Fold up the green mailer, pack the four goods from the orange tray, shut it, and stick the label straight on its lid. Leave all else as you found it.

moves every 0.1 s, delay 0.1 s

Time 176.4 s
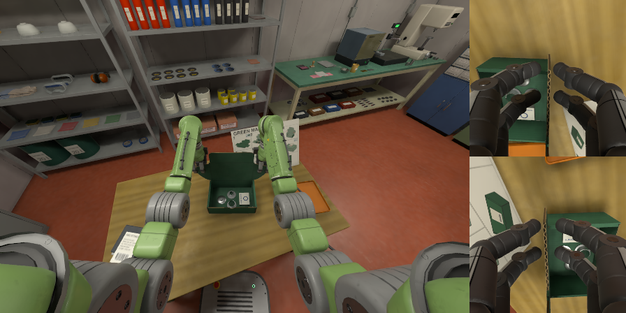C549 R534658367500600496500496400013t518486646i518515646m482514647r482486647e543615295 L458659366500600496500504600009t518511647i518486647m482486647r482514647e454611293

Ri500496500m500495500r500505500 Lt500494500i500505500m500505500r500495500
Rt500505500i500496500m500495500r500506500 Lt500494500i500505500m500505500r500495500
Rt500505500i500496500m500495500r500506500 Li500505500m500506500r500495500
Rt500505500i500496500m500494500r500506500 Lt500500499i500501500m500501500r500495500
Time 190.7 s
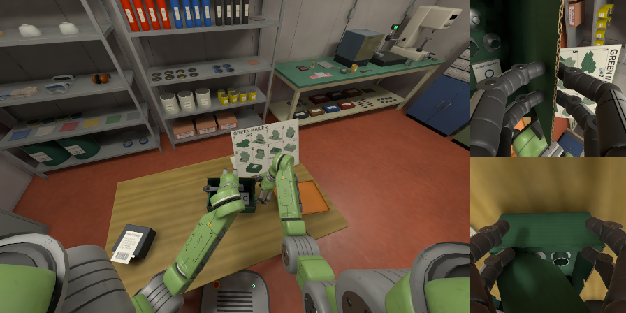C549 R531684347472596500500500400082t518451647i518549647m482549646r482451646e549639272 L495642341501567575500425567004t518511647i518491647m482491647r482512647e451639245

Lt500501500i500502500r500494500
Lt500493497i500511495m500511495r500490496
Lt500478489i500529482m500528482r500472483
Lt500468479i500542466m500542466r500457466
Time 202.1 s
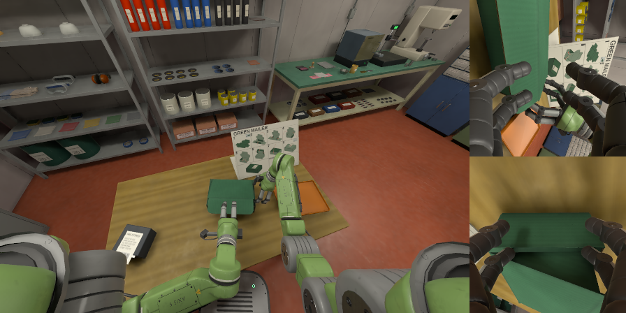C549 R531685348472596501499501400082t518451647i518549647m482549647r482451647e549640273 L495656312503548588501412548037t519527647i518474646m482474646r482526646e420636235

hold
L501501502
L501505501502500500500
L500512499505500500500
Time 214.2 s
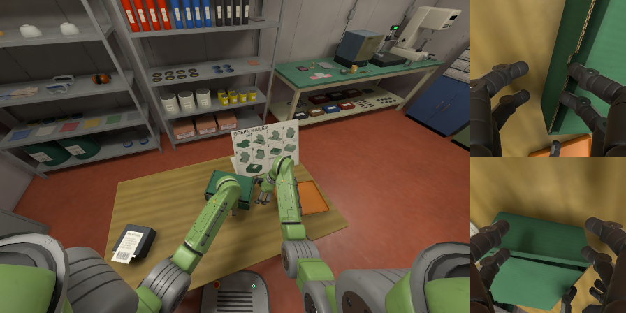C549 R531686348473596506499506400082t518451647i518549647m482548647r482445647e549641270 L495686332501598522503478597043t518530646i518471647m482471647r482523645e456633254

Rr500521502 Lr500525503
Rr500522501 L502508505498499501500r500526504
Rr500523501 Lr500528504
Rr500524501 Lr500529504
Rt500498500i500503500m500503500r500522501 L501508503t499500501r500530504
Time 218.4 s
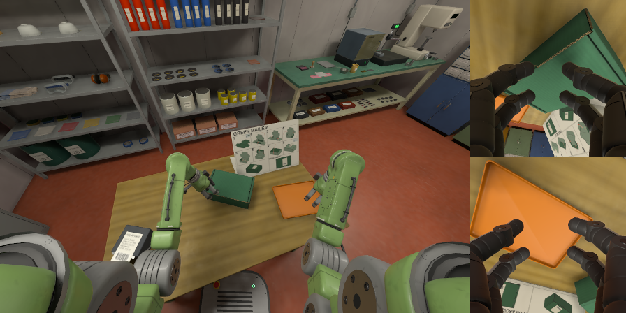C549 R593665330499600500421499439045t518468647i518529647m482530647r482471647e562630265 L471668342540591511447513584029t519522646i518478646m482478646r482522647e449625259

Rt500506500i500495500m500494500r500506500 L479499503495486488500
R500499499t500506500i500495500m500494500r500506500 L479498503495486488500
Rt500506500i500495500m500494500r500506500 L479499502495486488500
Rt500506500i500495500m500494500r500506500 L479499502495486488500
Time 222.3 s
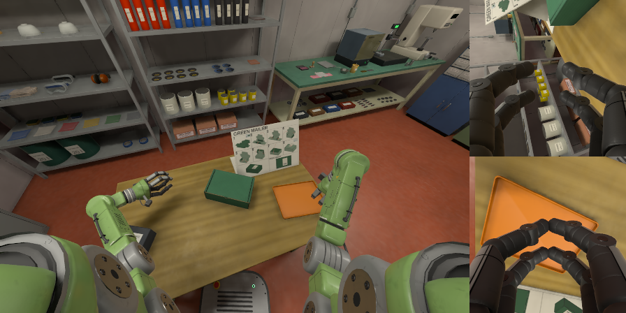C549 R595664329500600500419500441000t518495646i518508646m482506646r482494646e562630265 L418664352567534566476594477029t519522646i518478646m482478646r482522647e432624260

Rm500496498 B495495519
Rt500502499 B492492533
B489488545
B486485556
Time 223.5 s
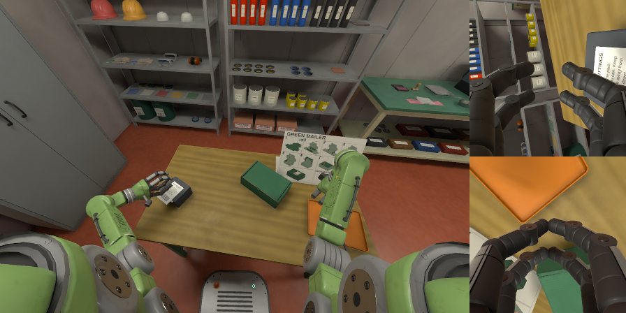C549 R595664329500600500419500441000t518495646i518508646m482507646r482494646e562630266 L419664352567534566476594477029t519522646i518478646m482478646r482522647e432624261

Rr500503498 B486485558
B489488547
B492492535
B495495523
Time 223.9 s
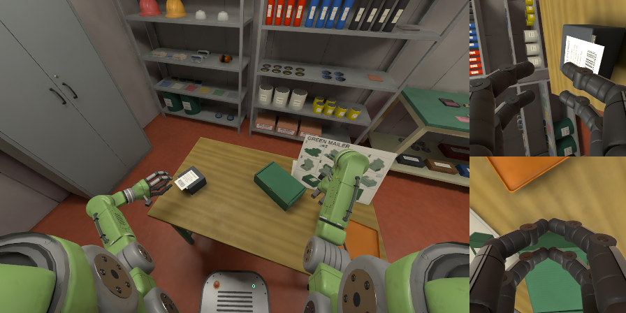C549 R595664330500600500419500441000t518495646i518508646m482506646r482493646e562630266 L418664353567534566476594477029t519522646i518478646m482478646r482522647e431624261

hold
hold
hold
hold
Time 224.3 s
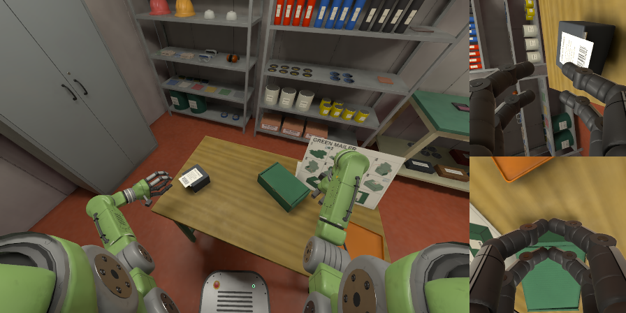C549 R595665329500600500419500441000t518495646i518508646m482506646r482493646e562630266 L419664352567534566476594477029t519522646i518478646m482478646r482522647e432624260

hold
hold
L501506500
L502515502500501500500
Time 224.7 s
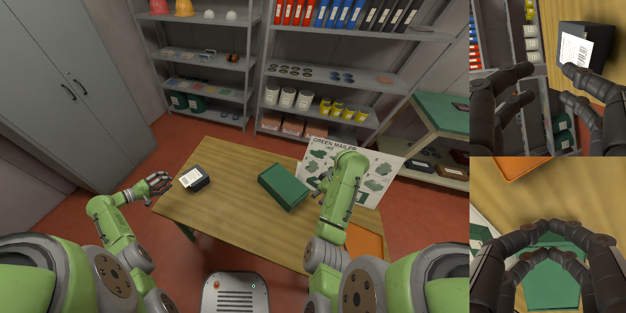C549 R595664329500600500419500441000t518495646i518508646m482506646r482493646e562630266 L419665352567534566476594477029t519522646i518478646m482478646r482522647e432624261

Rm500497499 L503526504500502500500
L503532504500502500500
L504535505499502500500
L505533505
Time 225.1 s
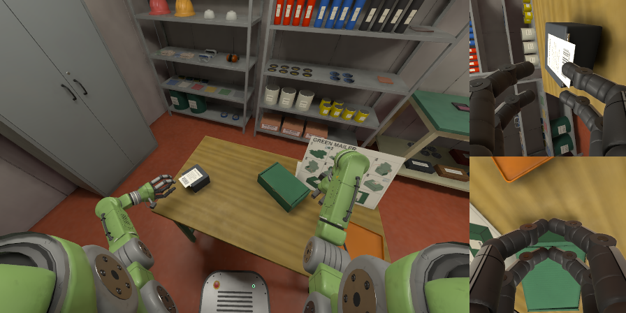C549 R595664329500600500419500441000t518495646i518508646m482506646r482493646e562630265 L420678354569533564476594477029t519522646i518478646m482478646r482522647e428627264

L508527507500501501500
L511519509
L513510511
L513504511
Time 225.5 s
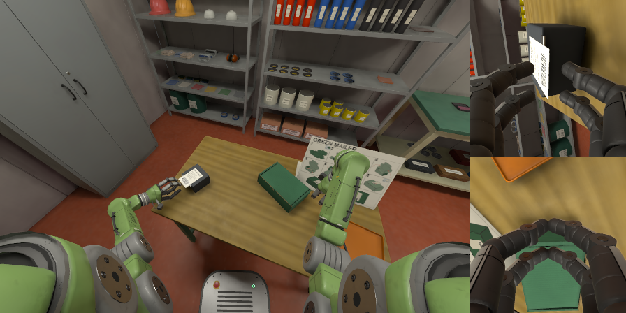C549 R595664329500600500419500441000t518495646i518508646m482506646r482493646e562630265 L424686358570534563475594477029t519522646i518478646m482478646r482522647e427630268

L511501509
L508499506
L504499502500500500500
hold
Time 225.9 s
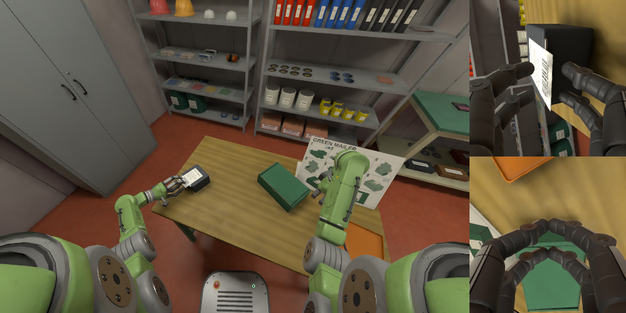C549 R595664329500600500419500441000t518495646i518508646m482506646r482493646e562630265 L427687361569534563475594477029t519522646i518478646m482478646r482522647e428630269

hold
hold
L500499499t500496500i500504500m500504500r500495500
hold
Lt500496500i500504500m500504500r500495500
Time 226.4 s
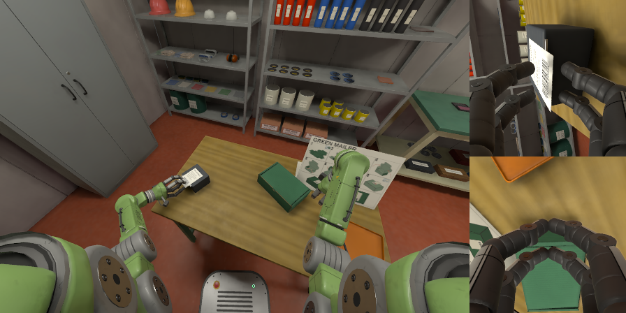C549 R595664329500600500419500441000t518495646i518508646m482506646r482493646e562630265 L428687361570534563475594477024t519519646i518480646m482480646r482519647e428630269

Ri500497499 Lt500496500i500504500m500504500r500495500
Lt500496500i500504500m500504500r500495500
Lt500496500i500504500m500504500r500495500
Lt500496500i500504500m500504500r500495500
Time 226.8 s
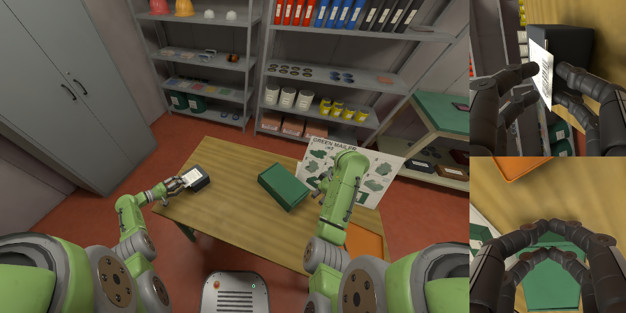C549 R595664329500600500419500441000t518495646i518508646m482506646r482493646e562630265 L428687361570534563475594477015t519515646i518484646m482484646r482514647e428630269

Lt500496500i500504500m500504500r500495500
Lt500496500i500504500m500505500r500494500
Lt500496500i500505500m500505500r500494499
Lt500496500i500505500m500505500r500494499
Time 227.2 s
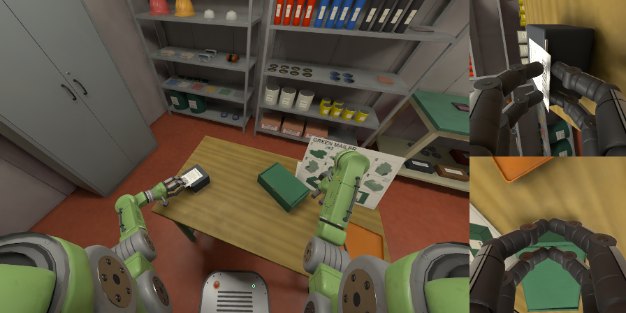C549 R595664329500600500419500441000t518495646i518508646m482506646r482493646e562630265 L428687361570534563475594477005t519510646i518489646m482489646r482508647e428630269

Lt500496500i500505500m500505500r500496500
Lt500496500i500505500m500505500
Lt500499499i500503498m500503498r500497498
Lt500495497i500509495m500509495r500491495
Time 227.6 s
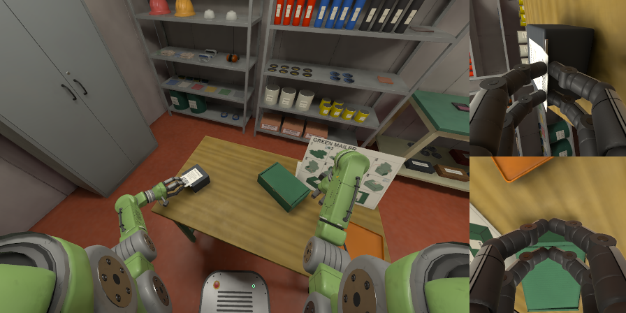C549 R595664329500600500419500441000t518495646i518508646m482506646r482493646e562630265 L427687361570534563475594477000t519507647i518492647m482492647r482506647e428630269

Rm500496498 Lt500491495i500514492m500515492r500485492
Lt500490495i500515492m500515492r500484492
Lm500515493
Li500514494
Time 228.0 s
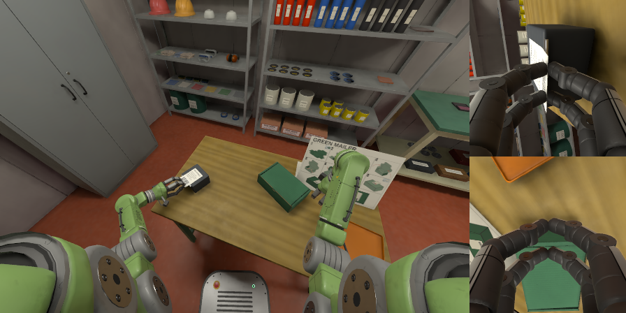C549 R595665329500600500419500441000t518495646i518508646m482506646r482493646e562630265 L428687361570534563475594477000t519506645i518493645m482493646r482505646e428630269

L499497499
R500499500 L499494499t500492496
R500499501 L499488499i500514493
R500499503m500497499 L499481500499500501500
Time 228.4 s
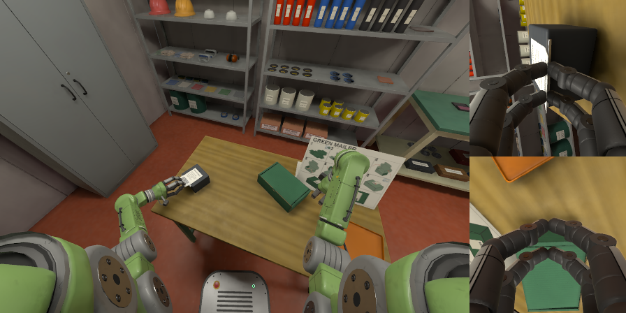C549 R595664330500600500419500442000t518495646i518508646m482506646r482493646e562630266 L427685361570534563475594477000t519505645i518494646m482493646r482504646e429630269

R500500503 L501474501497500502500r500486493
R500500503e501496503 L502466501496500504500e504496497
R501500503 L507463502496500506500
R501499503 L514463502495500506500
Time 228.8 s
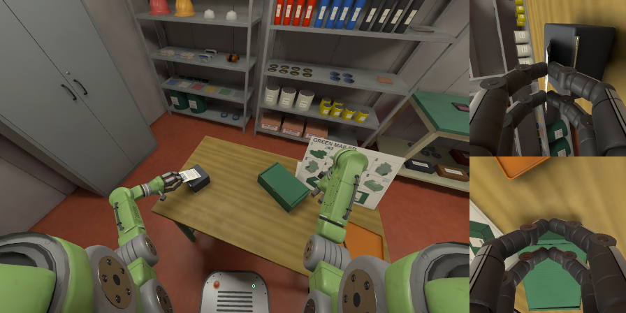C549 R595665331500600499419500442000t518495646i518508646m482506646r482493646e563629267 L428673362567541561469591472000t519505645i518494646m482493646r482504646e433628265

R500500503 L525471503496500504500
R500499503 L535481504498501502500
R500499503 L543491504
R500499503 L545496503500501500500
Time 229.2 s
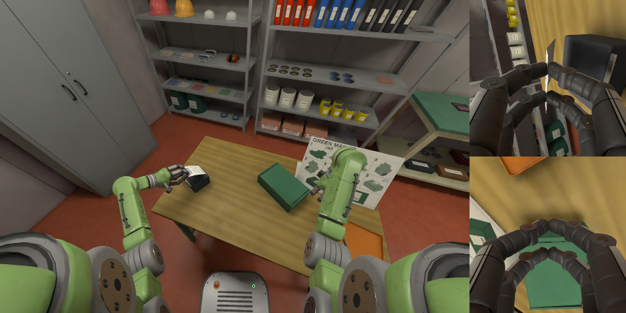C549 R595665333500600500419500441000t518495646i518508646m482506646r482493646e563629268 L442664364565547559465588468000t519505645i518494646m482493646r482504646e440626261

R500500503500499500500 L546499502
R501499503 L546499503501502499500
R501499503 L547500503
R500499503 L546500503
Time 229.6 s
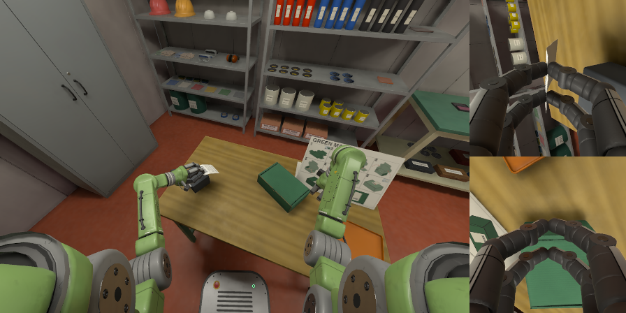C549 R595665335500600499419500441000t518495646i518508646m482506646r482493646e564629270 L461664366567547558465589469000t519505645i518494646m482493646r482504646e445627257

R499500503 L546500503
R500499503 L545499503501501499500
R500499503 L546500502
R500499503 L546499502
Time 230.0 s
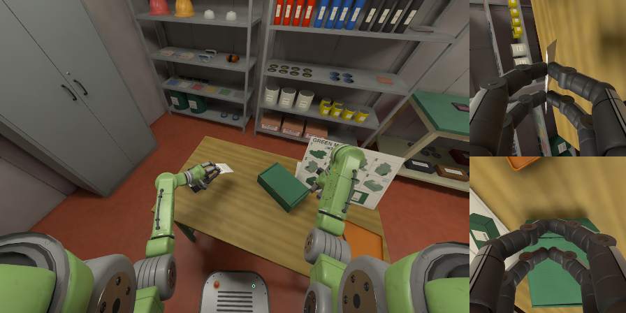C549 R595665337500600499419500441000t518495646i518508646m482506646r482493646e564628271 L480664368568546558465589470000t519505645i518494646m482493646r482504646e449628255

R499499503 L546499501500501500500
R500499504 L545500499501502499500
R500499503 L545500496
R500499503 L545501493501501499500
